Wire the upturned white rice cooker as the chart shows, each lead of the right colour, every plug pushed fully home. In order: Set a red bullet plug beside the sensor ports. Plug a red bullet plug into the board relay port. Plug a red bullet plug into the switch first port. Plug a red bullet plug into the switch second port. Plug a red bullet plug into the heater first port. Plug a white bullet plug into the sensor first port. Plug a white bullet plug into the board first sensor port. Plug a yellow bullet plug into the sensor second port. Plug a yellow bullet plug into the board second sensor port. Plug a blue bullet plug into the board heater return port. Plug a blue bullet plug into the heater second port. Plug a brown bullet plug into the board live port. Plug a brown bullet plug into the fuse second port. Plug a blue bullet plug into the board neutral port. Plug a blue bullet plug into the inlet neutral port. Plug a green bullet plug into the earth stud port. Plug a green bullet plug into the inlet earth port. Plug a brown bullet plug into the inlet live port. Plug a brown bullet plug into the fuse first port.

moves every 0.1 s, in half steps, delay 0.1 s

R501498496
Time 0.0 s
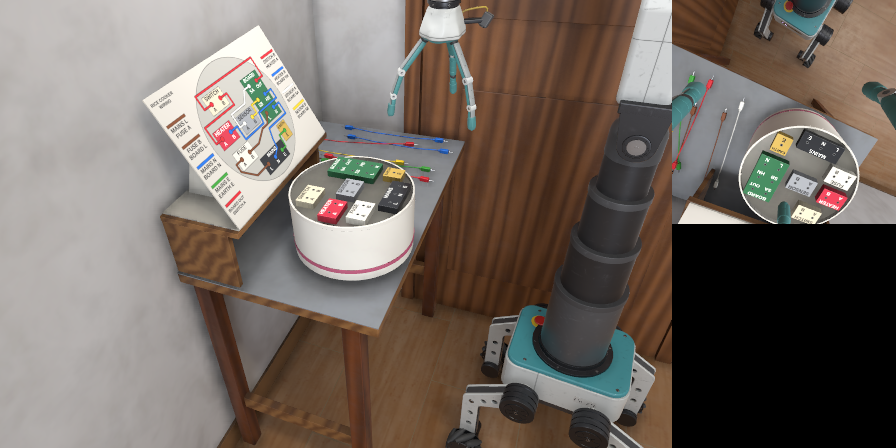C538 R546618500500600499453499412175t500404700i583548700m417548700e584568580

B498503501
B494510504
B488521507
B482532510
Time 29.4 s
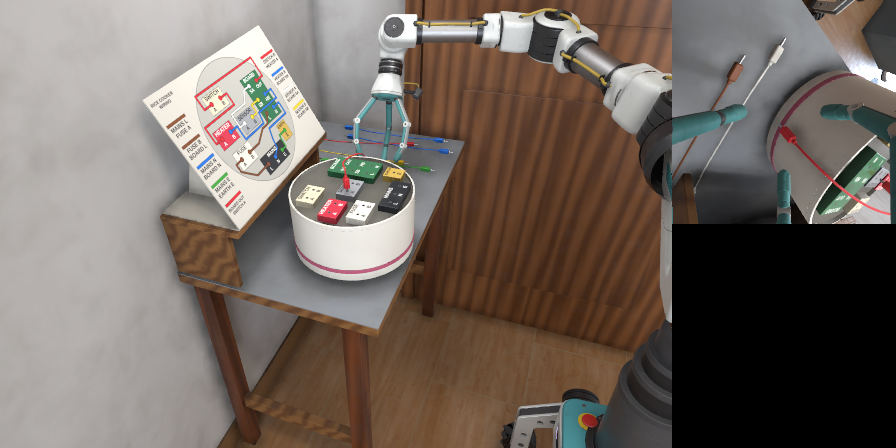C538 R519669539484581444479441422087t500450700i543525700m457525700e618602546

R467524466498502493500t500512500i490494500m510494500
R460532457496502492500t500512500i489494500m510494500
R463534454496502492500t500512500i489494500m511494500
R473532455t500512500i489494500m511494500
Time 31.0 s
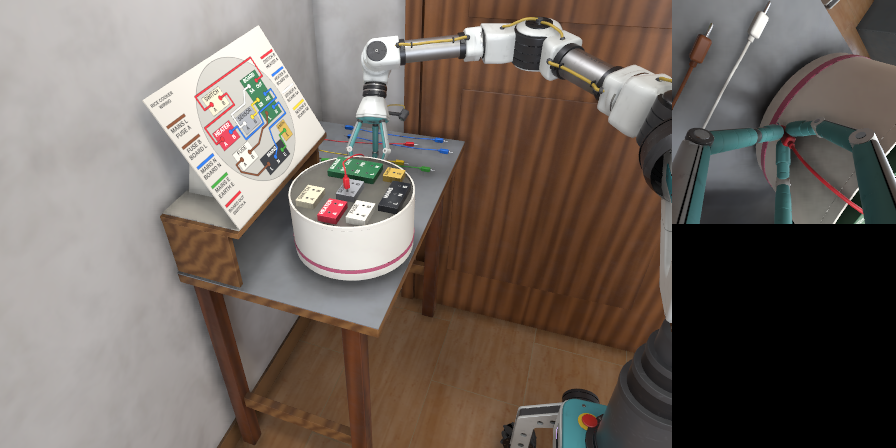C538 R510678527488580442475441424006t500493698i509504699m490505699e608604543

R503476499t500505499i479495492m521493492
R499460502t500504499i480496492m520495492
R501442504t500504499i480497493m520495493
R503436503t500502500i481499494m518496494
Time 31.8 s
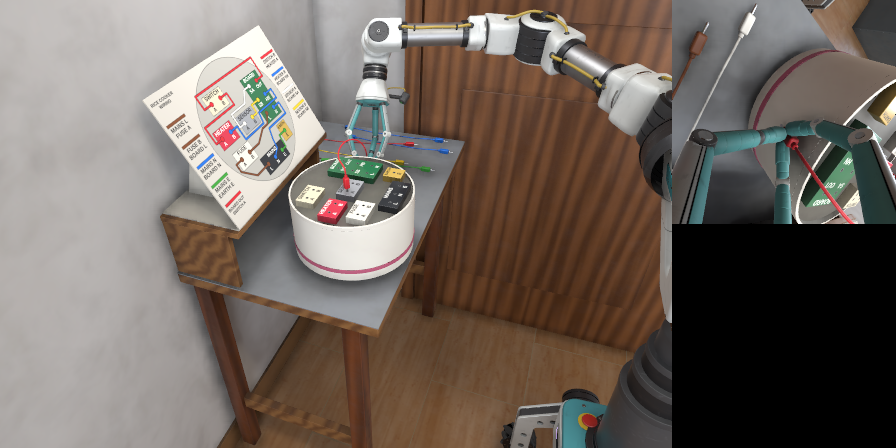C538 R510667528487580442475441424004t500496697i509503699m489504699e609601543

Rt500499500i494498498m507498498
R503496497t500497501i500502500m502500500
Ri499502500m503500500
Ri498503500
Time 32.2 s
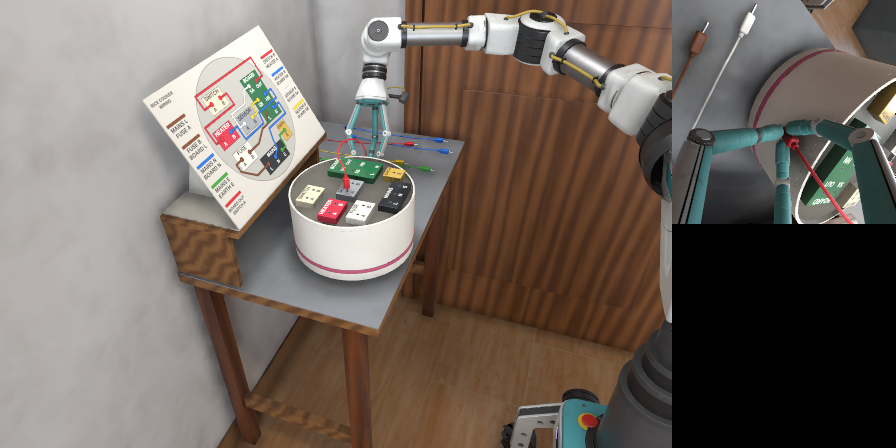C538 R510667528488580442475441424009t500491699i511504700m489505700e609601543

Rm504500499
Ri497501500m505500499
Ri496500500
R502508494i496500499m506499499e491502497
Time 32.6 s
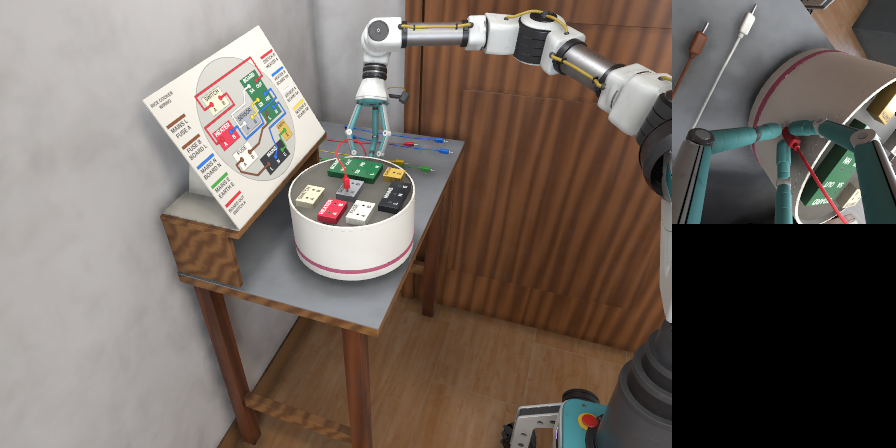C538 R510667528488580442475441424011t500490700i511506700m489506700e609601543

R501530490i495499498e492510497
R500546487499500502500i494499498m506499498e490516499
R499550489
R499542491i494499498m506498497
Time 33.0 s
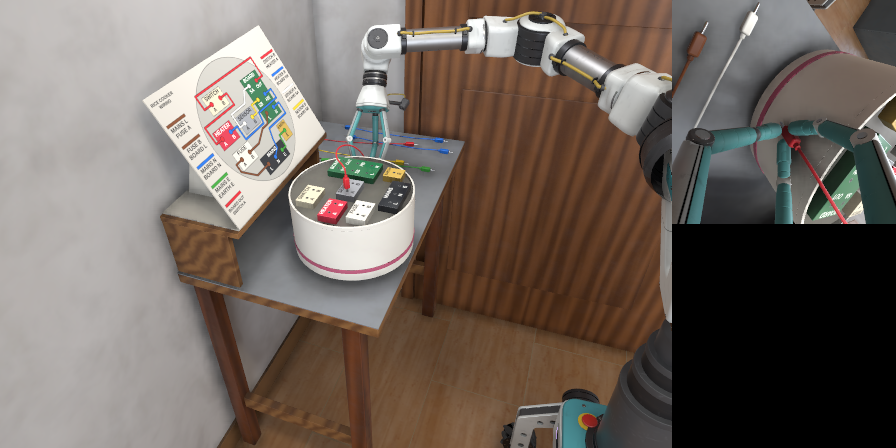C538 R510672527487580442475440424010t500490700i511506700m490506700e609602543

R498528493i493499498m506499498
R500516494t500494500i498502498m502502498
R501502496t500489500i503506498m496505498
R501494496t500491500i505507499m495506499
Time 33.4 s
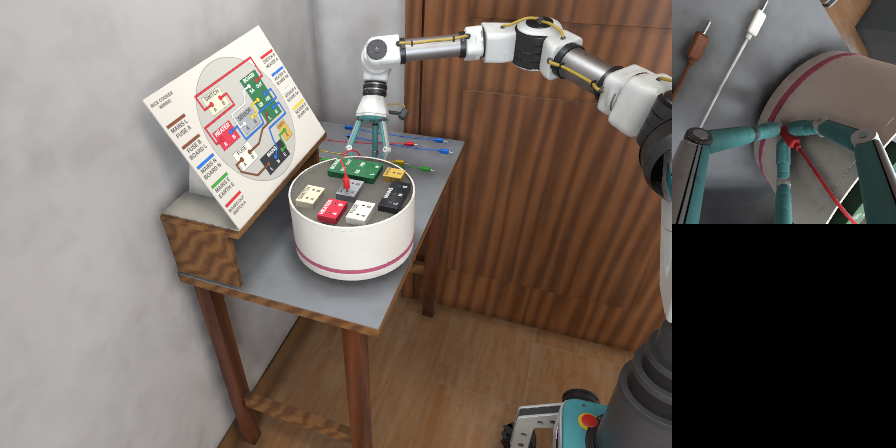C538 R510678526487580441475440424013t500486700i511506699m489506699e608604543

R503488499i505506500m494506500
R503476503t500498500i506505501m494505501
R504458512t500493500i511508501m489507501
R505454516t500492500i512508501m488507501
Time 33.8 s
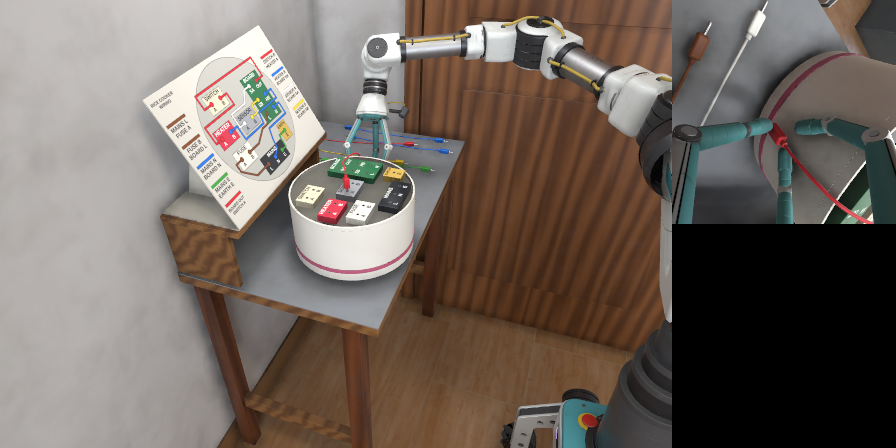C538 R510677527487580441475440424027t500479700i516510698m484511698e608604543

R506466513i511507501m493503501
Ri502500501m499499501
Ri498497500m502498500
Ri497496500m502498500
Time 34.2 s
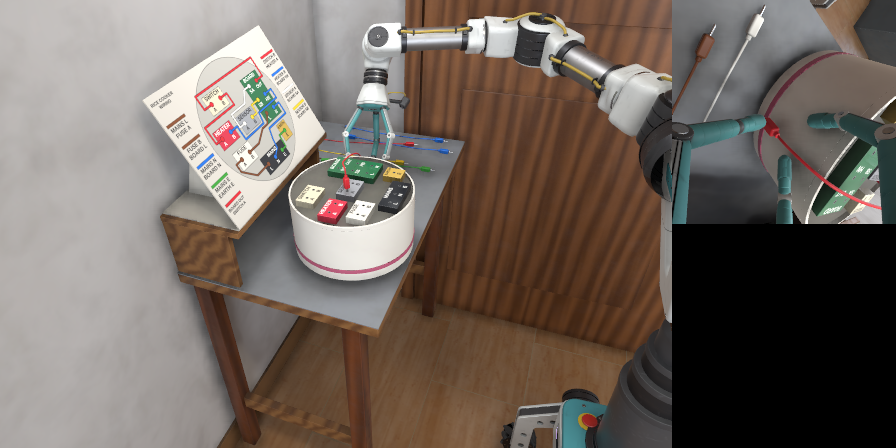C538 R510671529487580441475440424048t500471700i527518700m474515700e609602543

hold
Ri499499500
hold
R511496506501498503500t500495500i504502500m496503500
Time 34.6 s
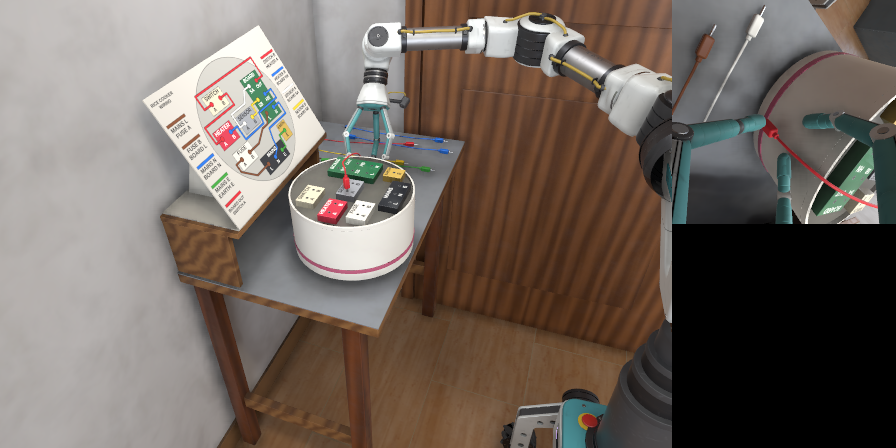C538 R511671529487580441475440424045t500471700i525515699m475514700e609602543

R530490523504498506500t500490500i509505500m491505500
R546486539504498508500t500485500i513507500m487508500e544498515
R552484545504500508500t500484500i515508500m485508500
R542488537i510506500
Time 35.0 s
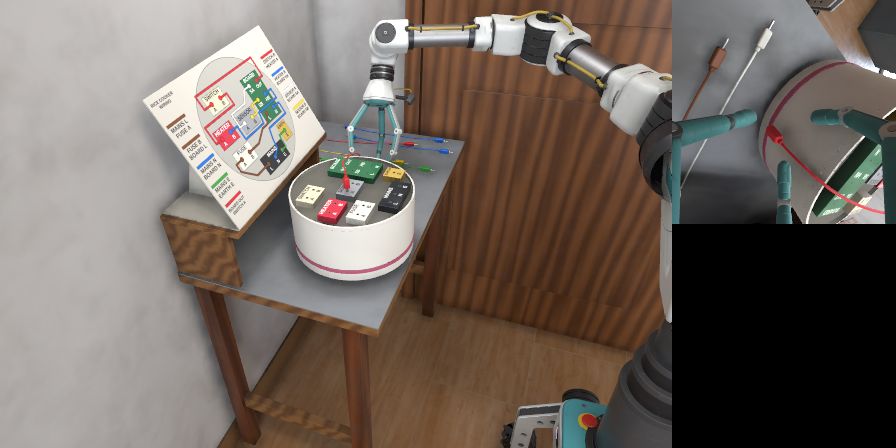C538 R515670534485581443478441423071t500458700i536521699m464521700e613602545

R526492522
hold
hold
hold
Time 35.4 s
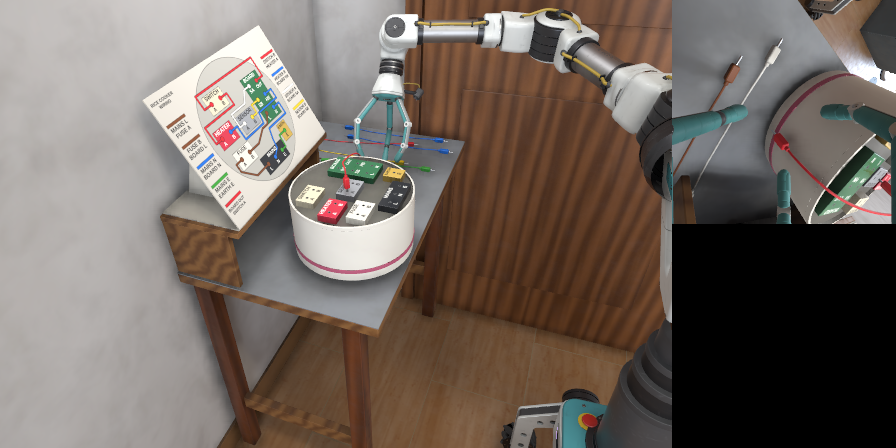C538 R519669538484581443478441422087t500450700i543525699m457525700e618602546

hold
R501504498497510503500t500505500i496497500m504498500
R501510498491522508500t500511500i491495500m509495500
R503516499483536513500t500512500i490494500m510494500
R501518496475546517500t500512500i490494500m511494500
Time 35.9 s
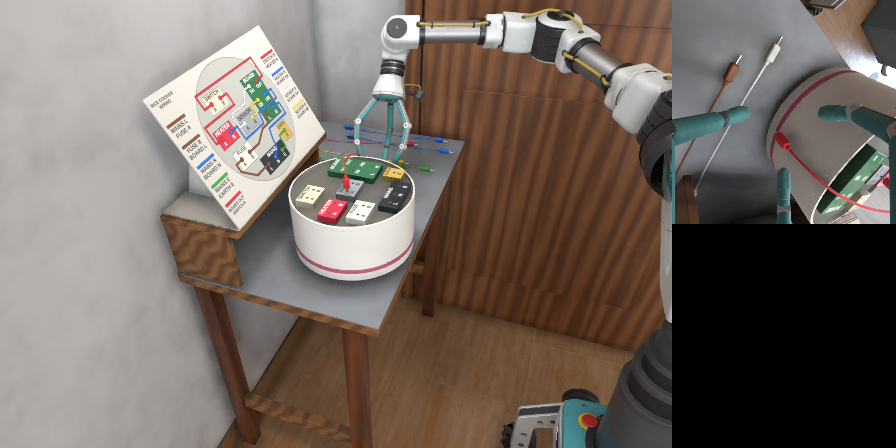C538 R519670538480580443476439424077t500456700i539522699m461523700e621603547

R500516494470552520500t500513500i490494500m511494500
R498514489468552519500t500513500i490494500m511494500
R496510486471546518500t500513500i490494500m511494500
R492508485474538514500t500506500i490494500m511494500
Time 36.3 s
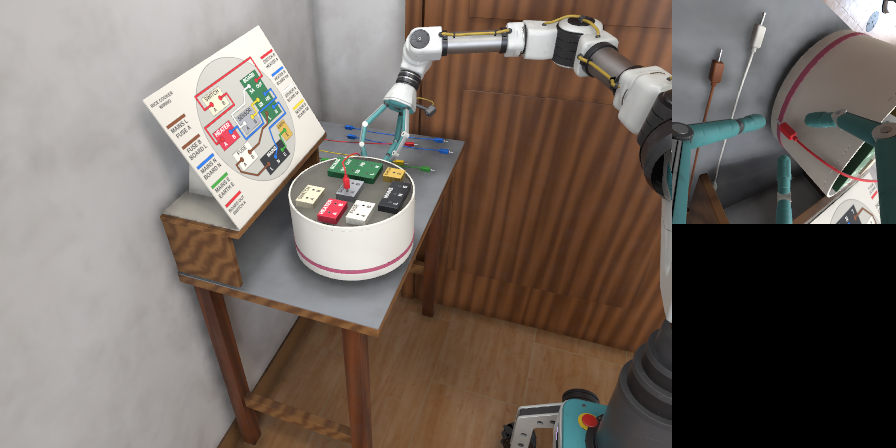C538 R517672537457568440464426443045t500473700i526515699m475515700e635608550

R490504486482524511500t500506500i496498500m505497500
R488502485t500506500i495497500m505497500e502502501
R490500486t500506500i492496500m505497500
Rt500506500i491495500
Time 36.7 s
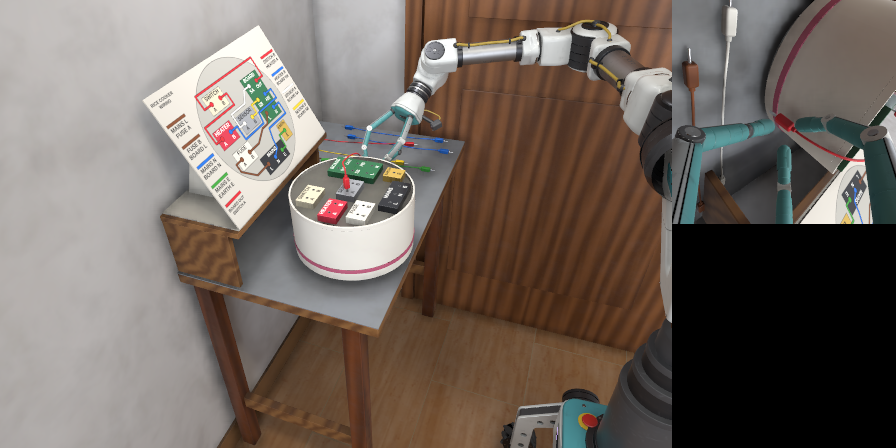C538 R514673535443557441461418458024t500483700i517510699m484509700e643611550

Rt500505500i495498500m505497500
Rt500504499i497499499m504498499
R502496494t500508497i491495496m511494496
Rt500500499i500499500m501500500
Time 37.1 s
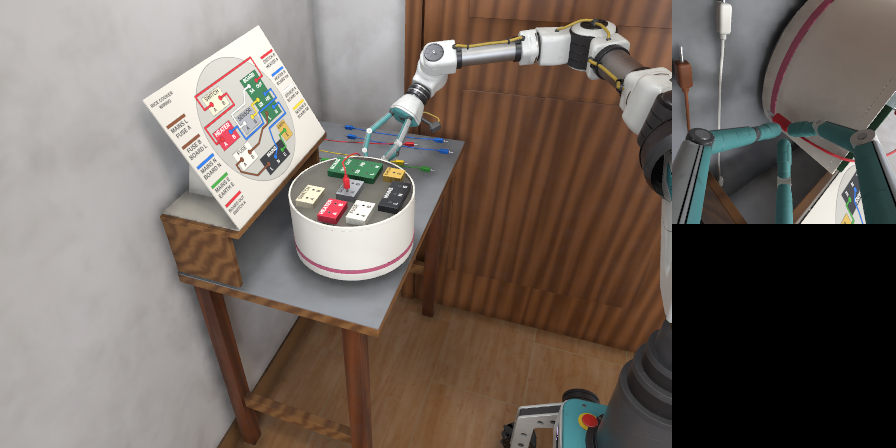C538 R513673534442557441461418459008t500490700i509506699m491505700e642610550

Rt500498501
hold
R501494496t500499501
R503488497m499500500
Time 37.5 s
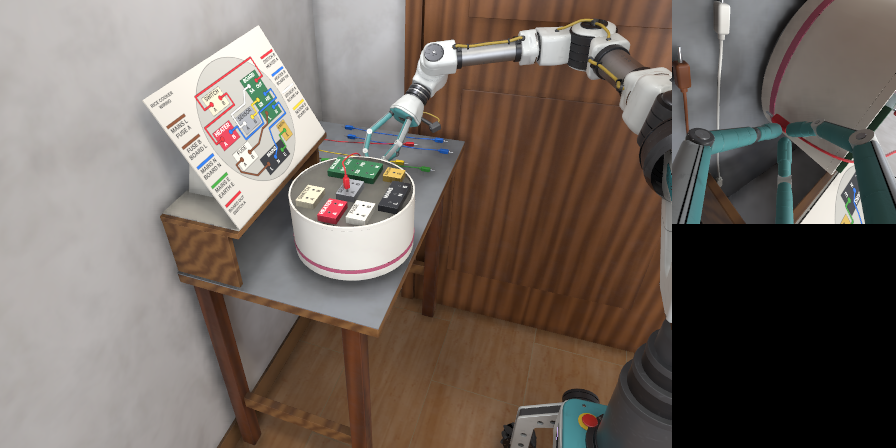C538 R513673534442557441461418459007t500490699i509505699m492505699e642610550

R504474495
R508458496
R507442498
R508434501
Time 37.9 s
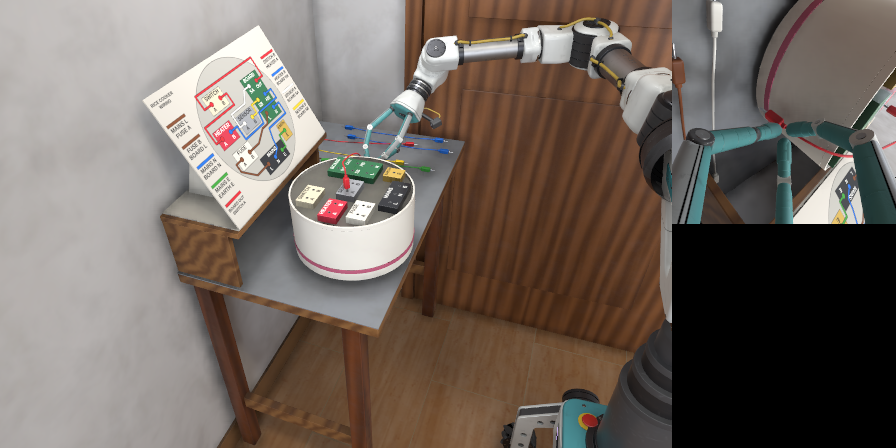C538 R514669534442557441461418459007t500490700i509505699m491505699e643609550

R506448500
hold
hold
hold
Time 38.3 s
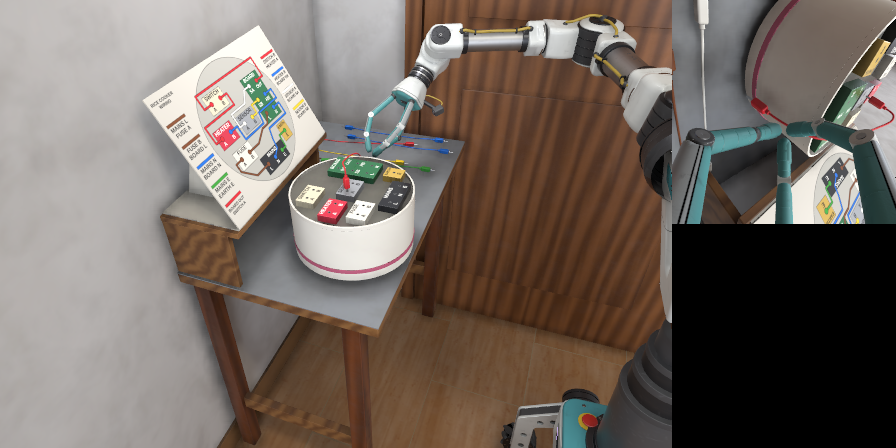C538 R515662534442557441461418459007t500490700i509505699m491505699e645608550

hold
R503496505510488495500
R504496512518476489500t500497500i502502500m498501500
R504494518530458485500t500492500i507505500m493504500e411474493
R506494519537446479500t500487500i511507500m488507500e384468486
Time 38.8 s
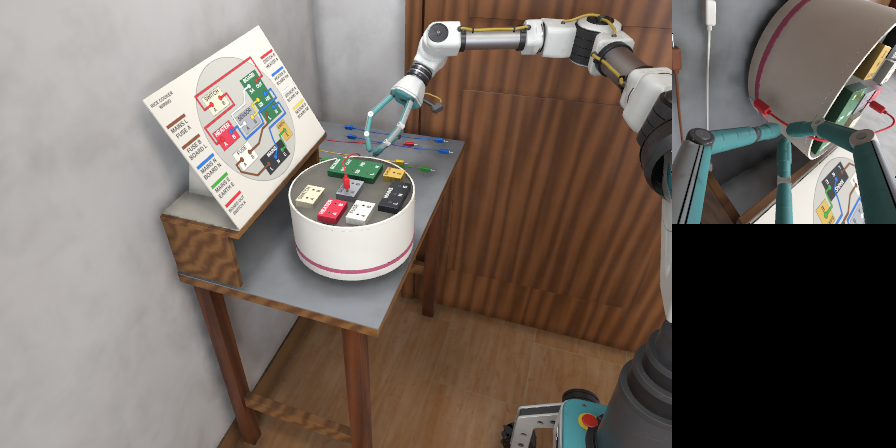C538 R515662535447560441462420453008t500489700i509505699m491505699e642607550

R508494520537440479500t500484500i514508500m486508500e374464479
R510496520530444479500t500483500i515508500m485509500
R516498527522460484500t500483500i515509500m485509500
R520500528512476489500t500484500i515509500m485509500
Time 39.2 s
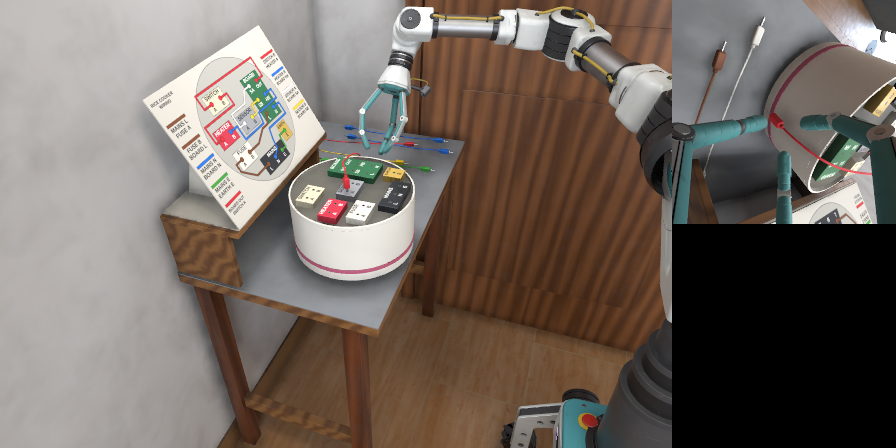C538 R518663539473576441472435429046t500470700i525514699m475515699e625602548

R518500521t500485500i514508500m486508500
R511498510503496499500m491505500
hold
hold
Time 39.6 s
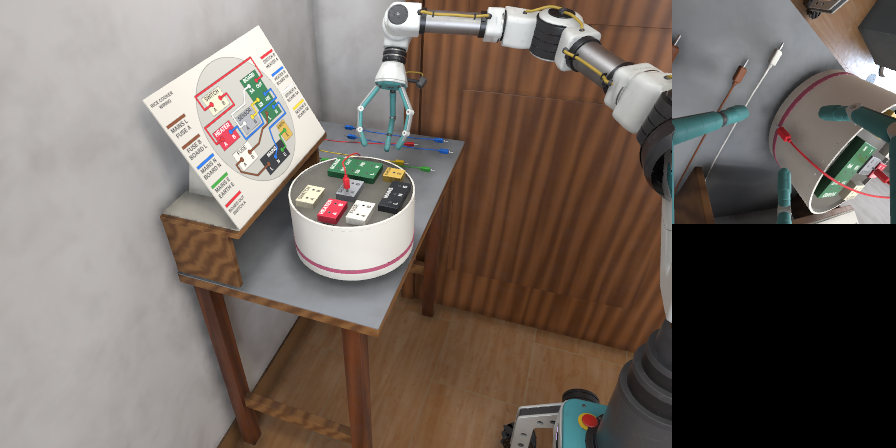C538 R521663543483580443477440423086t500450700i542525699m458525700e619601546

hold
hold
R501506492497510503500t500505500i495497500m505497500
R500516487491522508500t500511500i490494500m510494500
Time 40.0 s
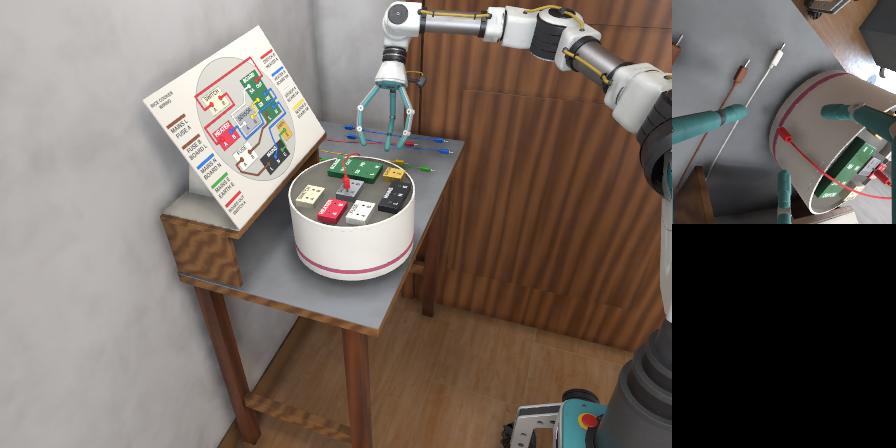C538 R521663543483580443477440423088t500450700i543525699m457525699e619601546

R501528485482538511500t500512500i490494500m510494500
R501532484474548514500t500512500i490494500m510494500
R500536481469554517500t500513500i490494500m510494500
R497536478466554518500t500513500i490494500m510494500e591534512
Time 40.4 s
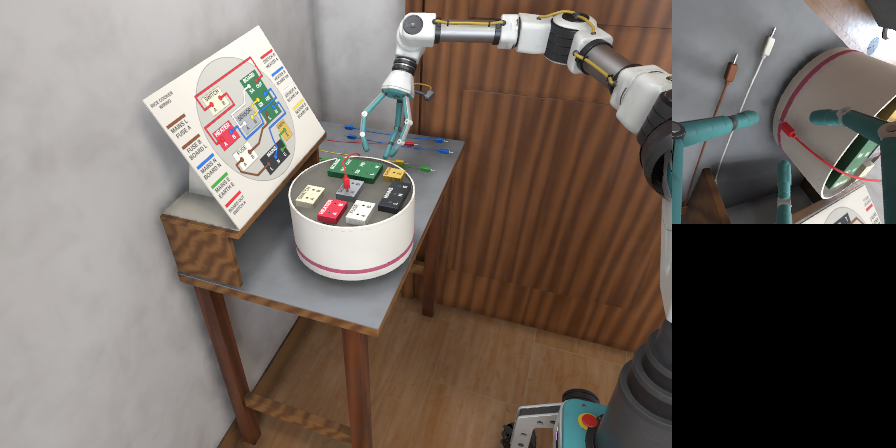C538 R519668541466573441466432435058t500465700i531518699m469518700e629605549

R492530474469546517500t500513500i490494500m511494500
R484524471477532513500t500506500i490494500m511494500
R481514475487518508500t500506500i496498500m504497500
R482508479t500506500i495497500m505497500
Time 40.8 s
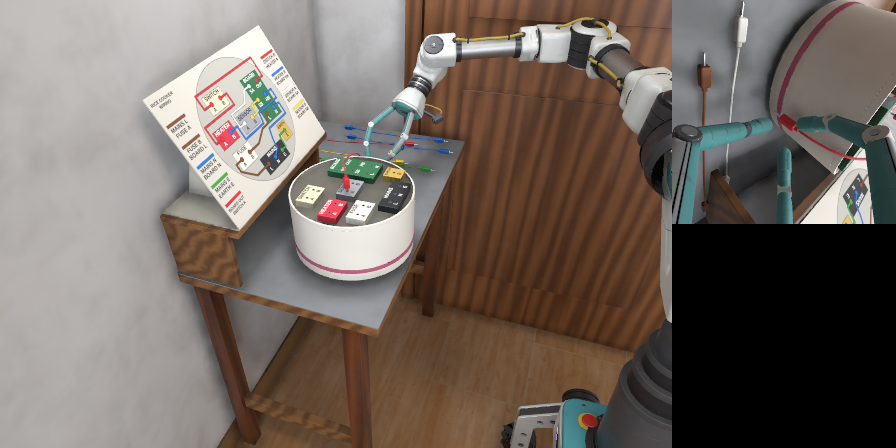C538 R516672537445559441459419457028t500479700i518510699m483510700e642609550

R488504485497504501500t500506500i492496500m504497500
R493500489t500506500i496498500m505497500
R496498492t500505500i496498500m505497500
Rt500503499i498499499m502499499
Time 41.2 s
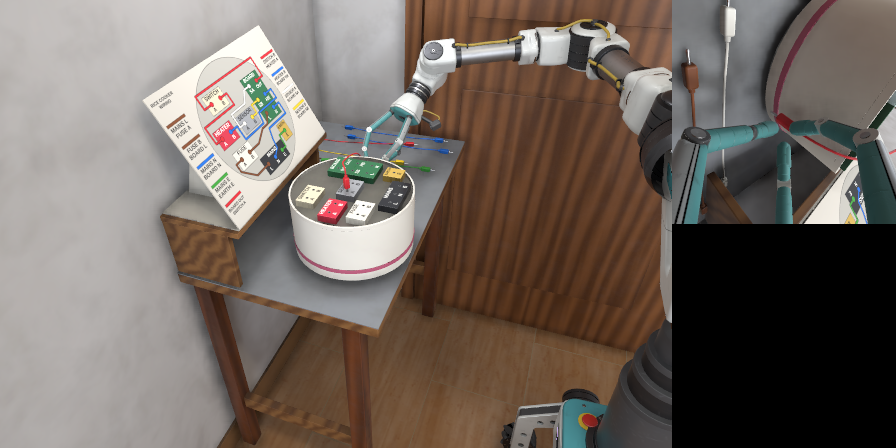C538 R514673535443558441459418459014t500487700i512507699m488507700e642610550

Rt500507497i490494497m509495497
Rt500501500i499500500m501500500
R501496498t500505499i495497498m507496498
Rt500497501i503501501m498501501
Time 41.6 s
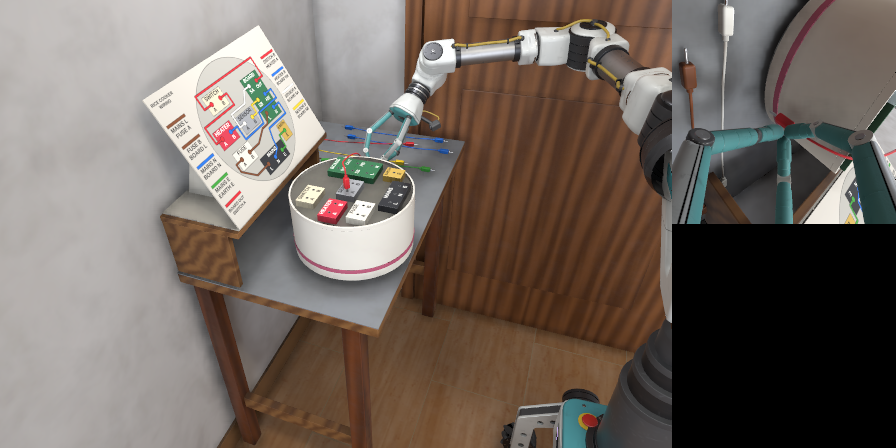C538 R514673535443558441459418459004t500492699i507504698m493504698e642610550

R501494498i502501501m498501501
R501490496t500497501
R503474497i501501501
R505458497
R508440501
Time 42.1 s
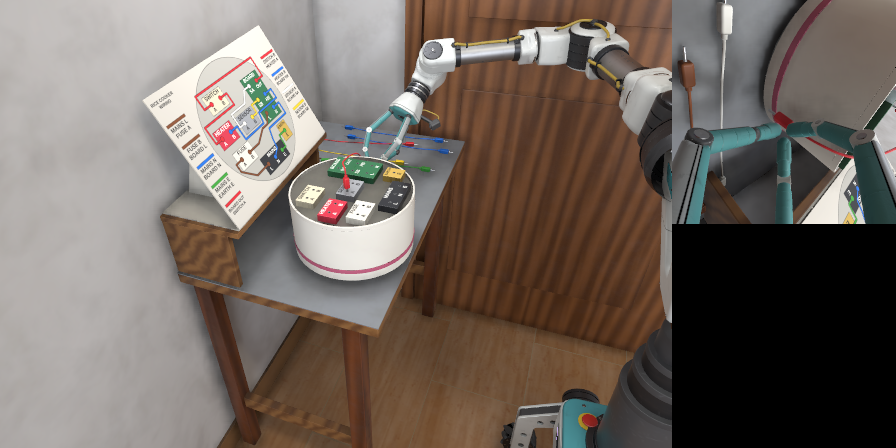C538 R514672535443558441459418459007t500490699i509505699m492505699e642610550

R508434503
R506446502
hold
hold
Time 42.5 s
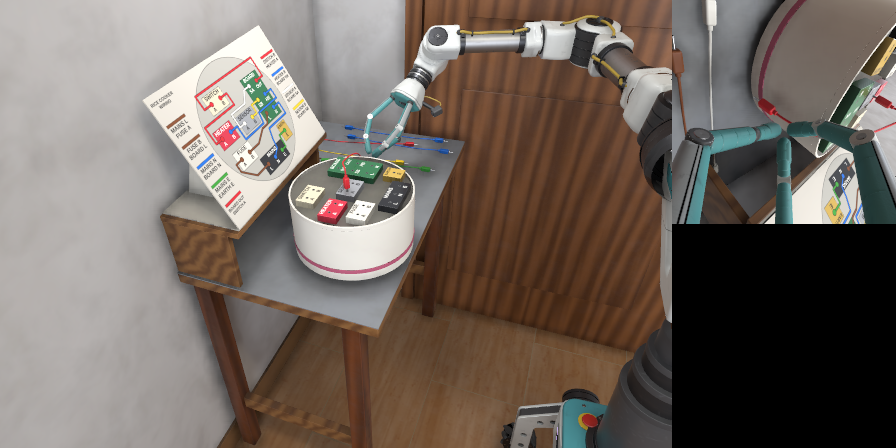C538 R514663536443558441459418459007t500490699i509505699m492505699e644608550

hold
hold
R505496504509488497500e473490499
R507496511520474492500t500497500i502501500m497502500
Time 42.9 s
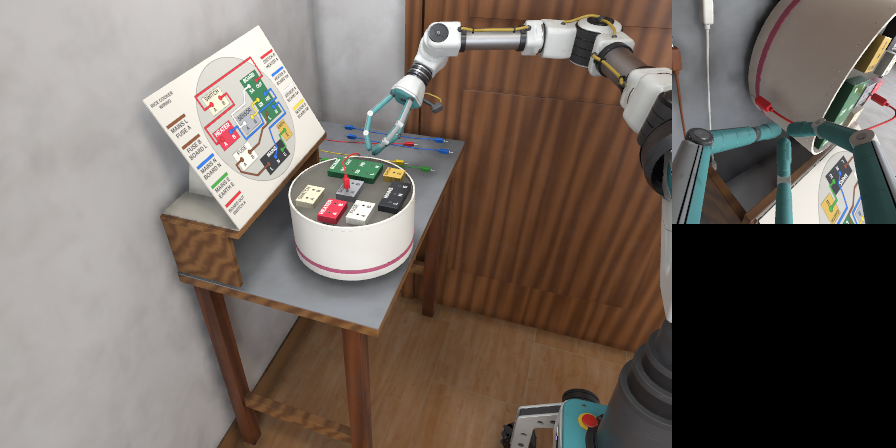C538 R515662536443558441459418459007t500490699i509505699m492505699e644608550

R509496518530456485500t500491500i507504500m492505500
R511496518536444481500t500487500i512507500m488507500
R511494518537440479500t500484500i514508500m486508500
R511494516532444481500t500484500i515509500m485509500e388472475
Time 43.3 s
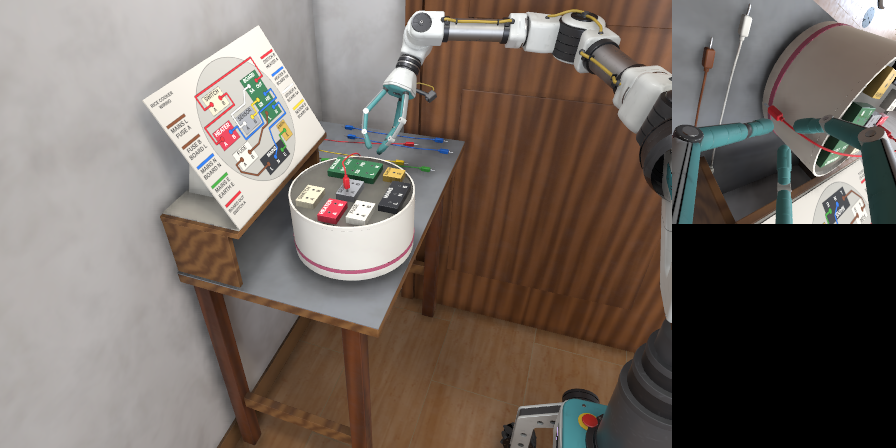C538 R517663539459569440464428441025t500481699i516509699m484509699e633605549

R516496520522460486500t500484500i515509500m485509500e420480480
R522498522513476492500t500484500i515509500m485509500e453490488
R520498517506488496500t500485500i513508500m487507500e479498493
R514498509
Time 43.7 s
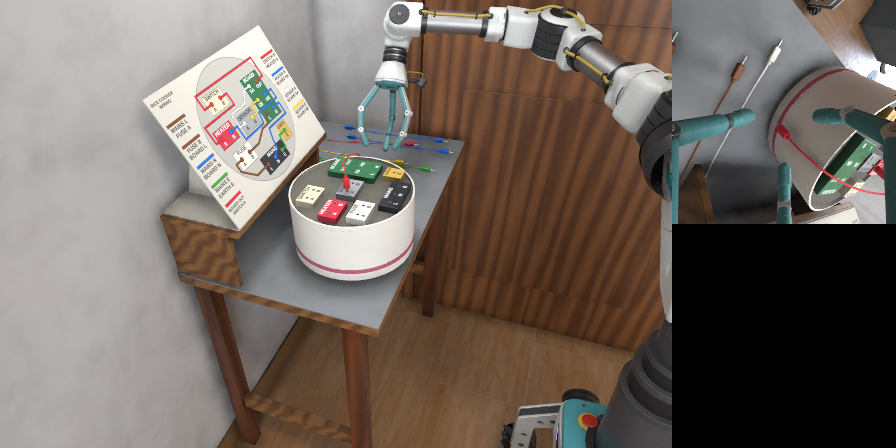C538 R521663543482580443477440423074t500456700i538522700m463522699e620601546

Rt500496500i504502500m496502500
hold
hold
R499506491497512503500t500503500i498498500m503499500
R496516486489524507500t500508500i493496500m507496500
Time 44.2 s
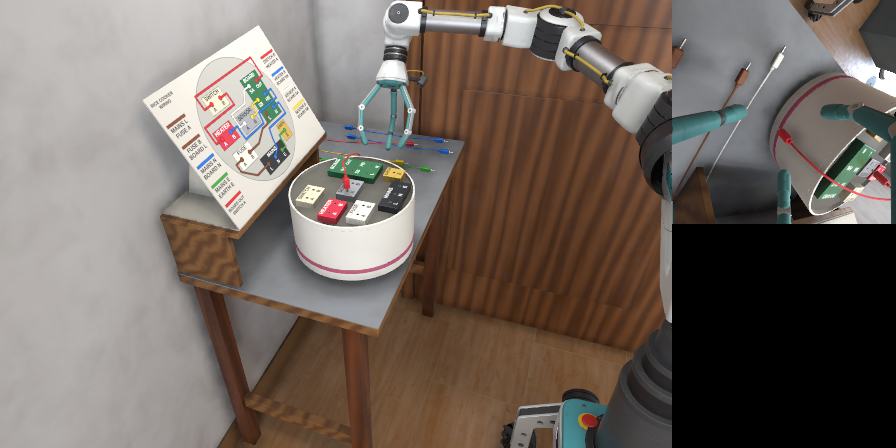C538 R522663544483581443478441423087t500450700i543525700m457525699e620601546

R498528482481538513500t500512500i490494500m510494500
R496532480473548516500t500512500i489494500m510494500
R495536477468554519500t500512500i489494500m510494500
R494534475466556520500t500512500i489494500m510494500
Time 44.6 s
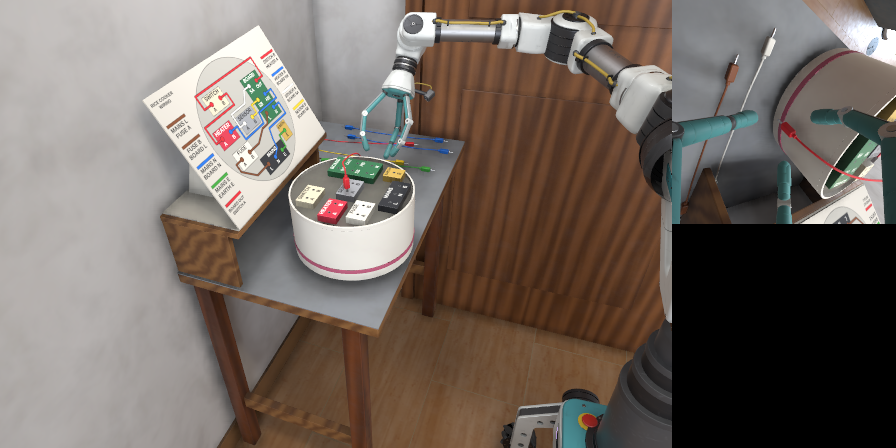C538 R520667542469574441468433433064t500462700i533519700m467519699e629605549

R488530473469546517500t500512500i489494500m510494500
R484524471477534511500t500512500i489494500m510494500
R481514475485518508500t500502500i498499500m502499500e508510501
R484508478t500506498i493495498m507496498e494502500
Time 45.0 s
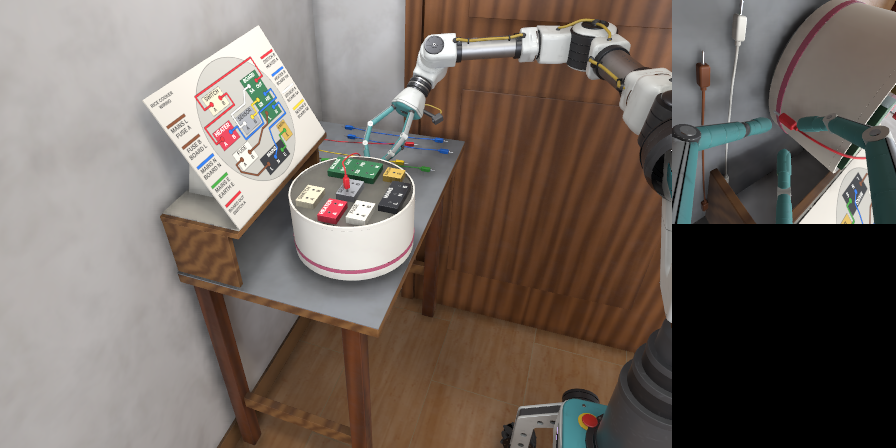C538 R517672538446560441460420456033t500478700i519511700m479512699e642610550

R491502484t500503500i498498500m502499500
R493498489t500509500i493496500m506496500
R498498493t500504501i497499501m507496501
Rt500505500i496498500m503498500
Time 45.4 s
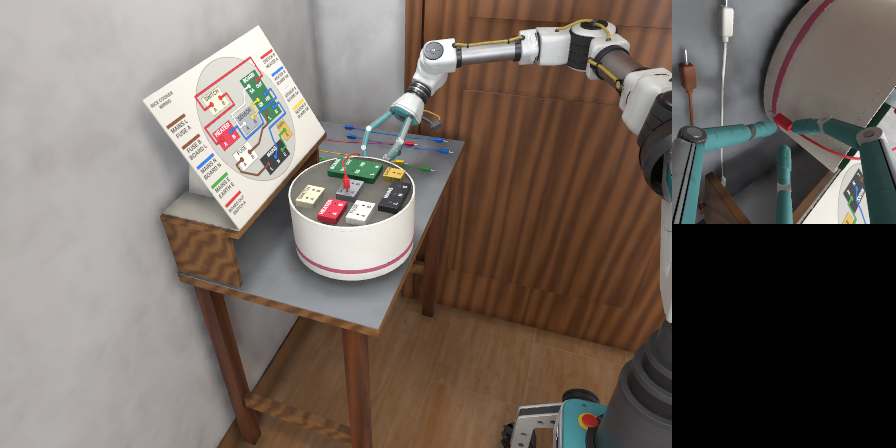C538 R514673535443557441460418460018t500486699i513507699m485508699e642610550

Rt500503500i496498500m504498500
Rt500504498i495497498m505498498
R501496496t500509496i488493495m513493495
Rt500500501i499500500m500500501
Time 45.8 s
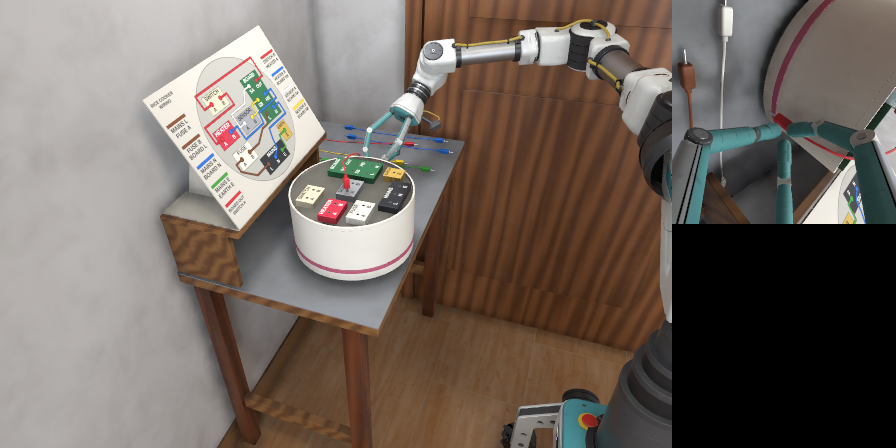C538 R514673535443557441460418460005t500491698i507504698m492505698e642610550

R501494496t500503500i495497499m504497499
R503490499t500509497i487493495m512493495
R504476499t500498501i503502501m498501501
R508460501
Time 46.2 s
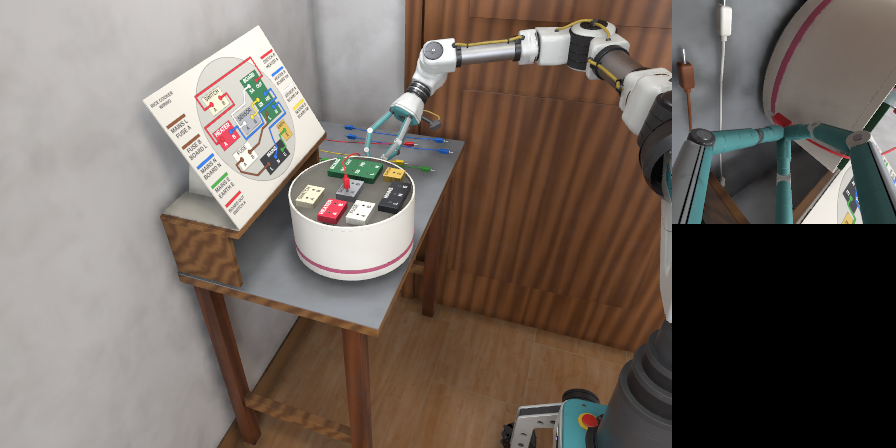C538 R514673535443557441460418460000t500494698i504502698m495502698e642610550

R509444503i504502502
R511436506i502501501
R509450503t500499500
hold
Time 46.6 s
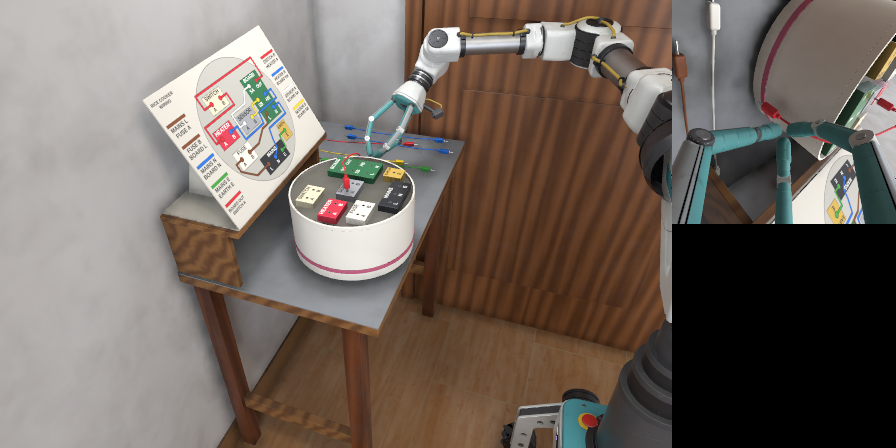C538 R515664536443557441460418460006t500491700i509505699m492504699e644609550

hold
hold
hold
R490506492510490495500t500494500i505503500m494503500
R479516489520478490500t500490500i509505500m490506500
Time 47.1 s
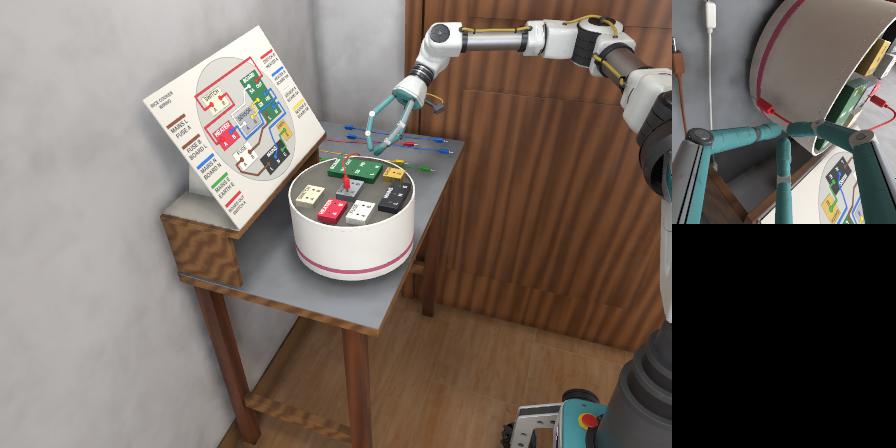C538 R516662536443557441460418460007t500490699i509505699m492504699e645609550

R465524484531460483500t500491500e379476489
R460530482539446477500e348468476
R460530482541436474500
R461532478539434473500
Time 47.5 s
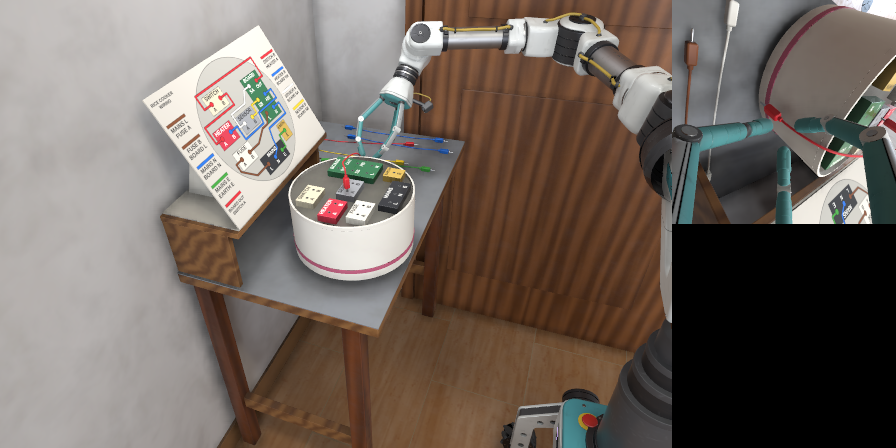C538 R512667535459569440463428442028t500479700i517510700m482510699e630605549

R467534474530444479500
R475534468522460484500t500503500i497499500m502499500
R487530470511478491500t500503499i497498499m503499499
R494524473506490496500t500507498i491495497m509495498
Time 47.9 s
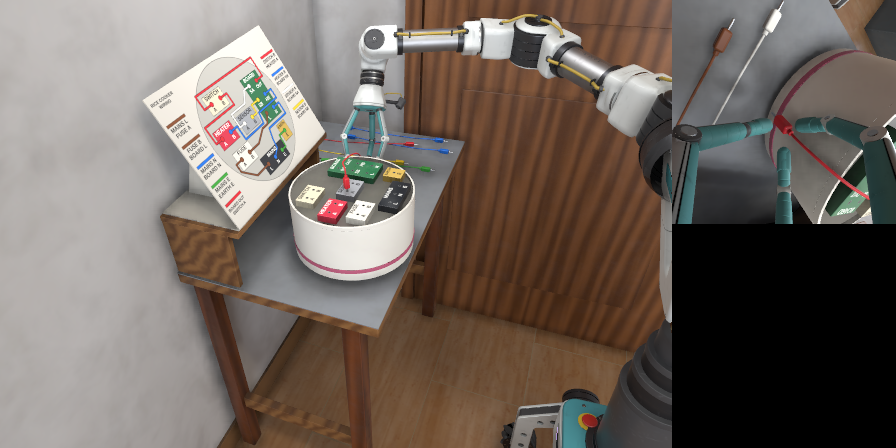C538 R508674532488583446478445420027t500480700i517510700m482510699e605603541

R498514480t500504500i497498500m503498500
R499508483i498499501m502499501
Rt500502501i503502501m497502501
Rt500504501
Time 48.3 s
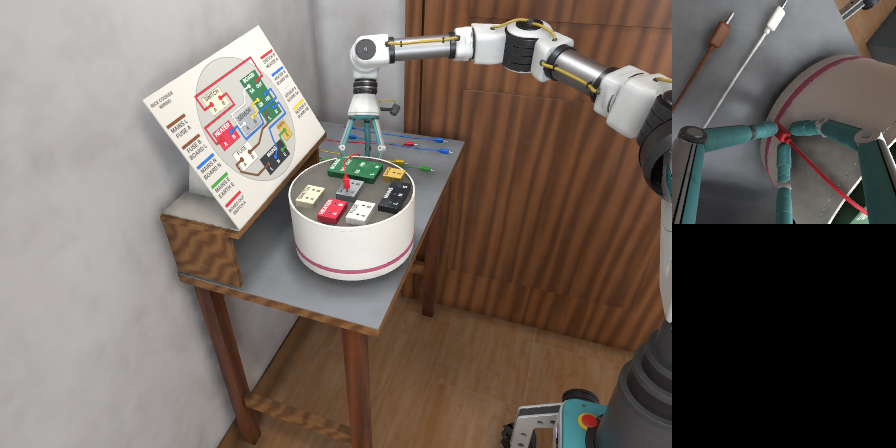C538 R507677528493585447481447418016t500486699i512507699m487507699e602604540

Rt500501500i498499500m501499500
R503496497t500505498i489494497m511494497
Rt500502500i500500501m501499501
Rt500501500i499500500m501500500
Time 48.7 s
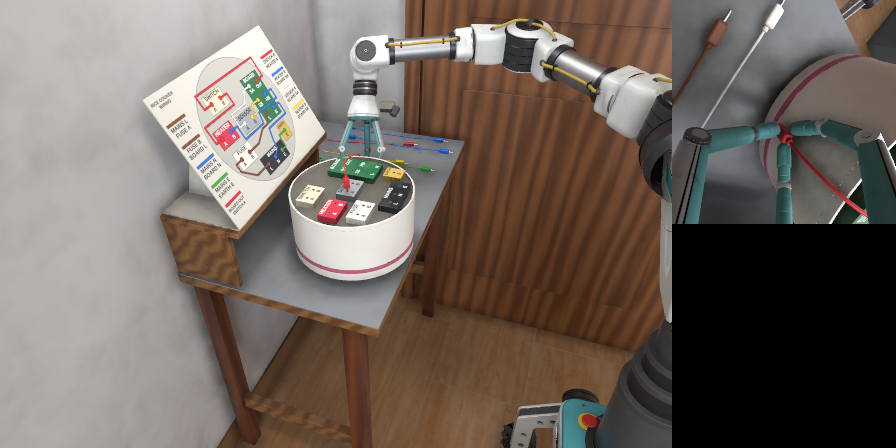C538 R507678528493585447481447418015t500488699i512507699m487508699e602604540

R501494496t500506498i491496497m509496497
R501488496t500512495i483490493m517491493
R501474498t500514494i481489491m519489491e489490494
R500458500e492484493
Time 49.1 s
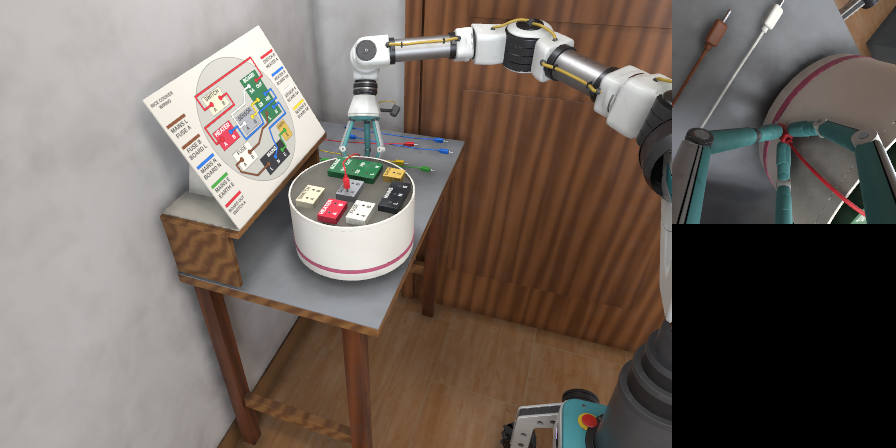C538 R507677528493585447480447418008t500492698i510505699m489506699e602604540

R499442502t500509497i481493492m519491492e488478492
R499434504i481494493
R499448502t500507498m520492492
Rt500507497i480495492
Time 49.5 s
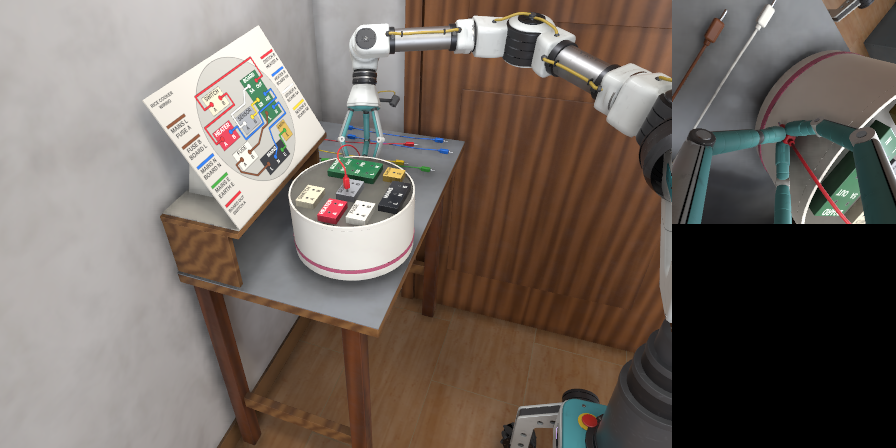C538 R507670528492585447480447418004t500496697i509502698m490504698e602600540

hold
hold
Ri479496492
hold
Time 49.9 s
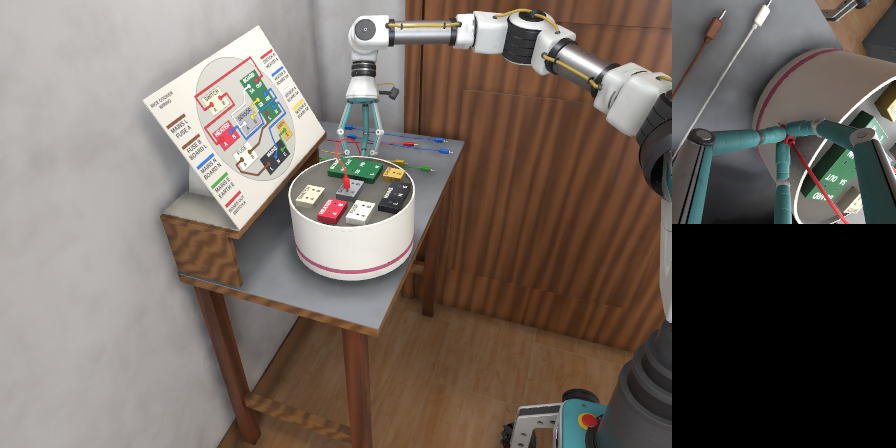C538 R506666529493585447480447418004t500496696i509503698m490504698e601599539

R503480499t500506498m521493492
R503454499m521493491
R504414495504508501500i478496491
R509378486508520501500m522493491e528444503
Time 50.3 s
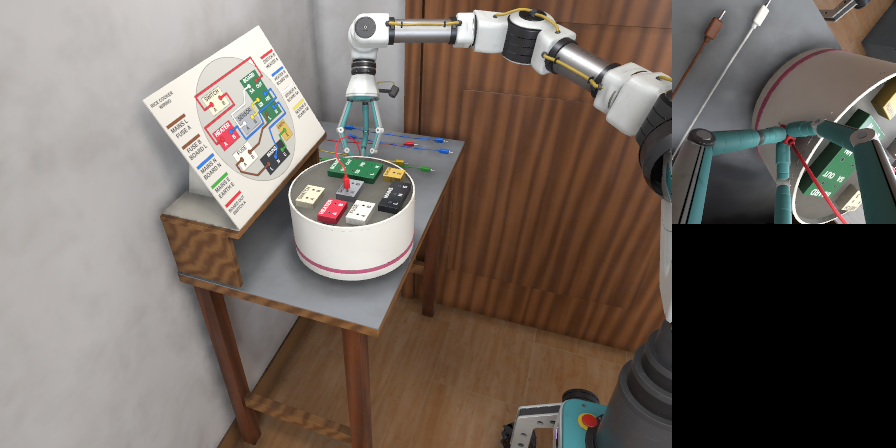C538 R506664529492585447480447418004t500496696i509504698m490505698e601598539

R503364465513542500500t500505498
R489374439516564501500
R472414425516570503500
R458464431513560504500t500505499i477497491
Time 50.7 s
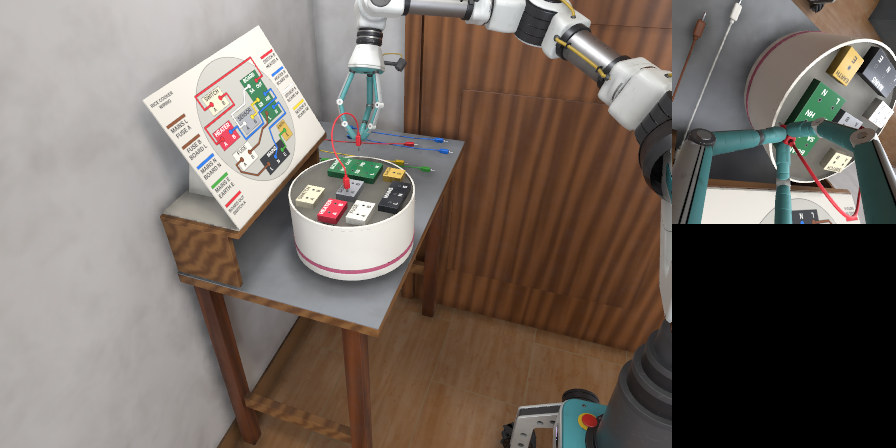C538 R506644525483588455465452420004t500496696i509504698m490505698e609588540

R460506451507540504500t500504499
R474532472i478497491m522494491e494504500
R489532488
hold
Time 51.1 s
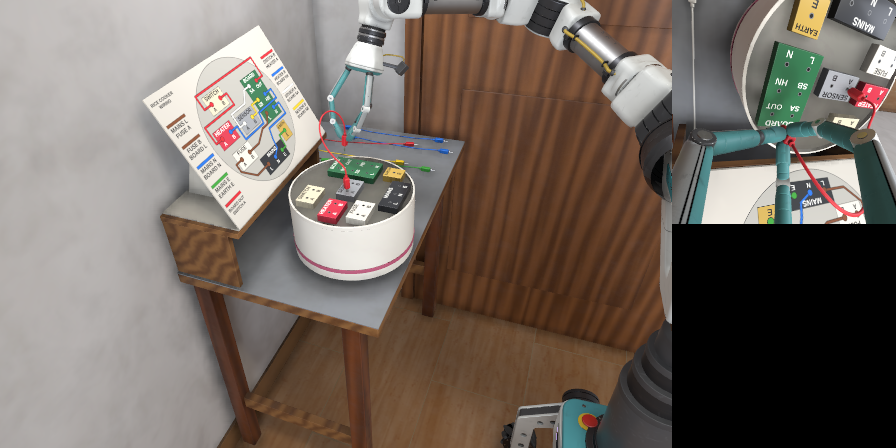C538 R498642517470590467444456430004t500496697i509504698m489505698e612585541

hold
Rt500503499i477497491
hold
hold
